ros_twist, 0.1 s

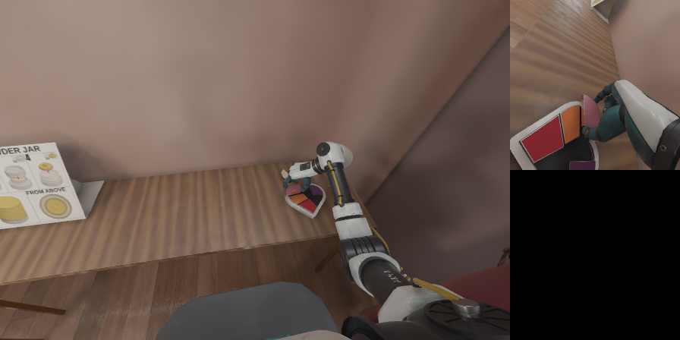R 515 -257 56, 3 5 -100, 36 93 6, 35, tips 15 13 125, 15 82 126, 6 44 67, -10 41 59, -22 40 53. Base. Camera 83 -19 691, 65 -11 -75, -17 -99 0

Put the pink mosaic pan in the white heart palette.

twist: {linear: {x: -0.003, y: 0.000, z: 0.002}, angular: {x: 0.00, y: 0.00, z: 0.00}}
gripper: {position: 0.020}
thumb: {thumb_x: 0.000, thumb_y: 0.000, thumb_z: 0.000}
index: {index_x: 0.000, index_y: 0.000, index_z: 0.000}
middle: {middle_x: 0.000, middle_y: 0.000, middle_z: 0.000}
ring: {ring_x: 0.000, ring_y: 0.000, ring_z: 0.000}
little: {little_x: 0.000, little_y: 0.000, little_z: 0.000}
cmd_vel: {linear: {x: 0.042, y: -0.012}, angular: {z: -0.10}}
